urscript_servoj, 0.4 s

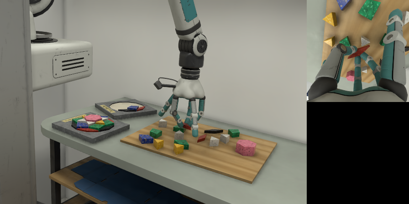R joints 29 46 106 -1 28 10, 502 -242 76, -1 0 -100, 79 -61 0, 14, tips 0 -17 147, 100 -33 140, 8 12 147, -8 11 146, -94 -30 143. Torso joints 842. Base. Camera -445 -509 416, 89 36 -27, 39 -92 7
servoj([0.4982, 0.7978, 1.8570, -0.0154, 0.4904, 0.1706])
rq_move(232)
set_thumb([0.000, -0.017, 0.147])
set_index([0.100, -0.033, 0.140])
set_middle([0.008, 0.012, 0.147])
set_ring([-0.008, 0.011, 0.146])
set_little([-0.094, -0.030, 0.143])
set_torso([0.842])
set_base([0.000, 0.000, 0.0000])

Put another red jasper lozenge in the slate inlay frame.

servoj([0.2981, 0.8014, 1.8485, 0.0046, 0.4926, 0.3386])
rq_move(255)
set_thumb([0.000, -0.004, 0.140])
set_index([0.100, -0.032, 0.140])
set_middle([0.003, 0.000, 0.140])
set_ring([-0.003, 0.004, 0.141])
set_little([-0.094, -0.030, 0.144])
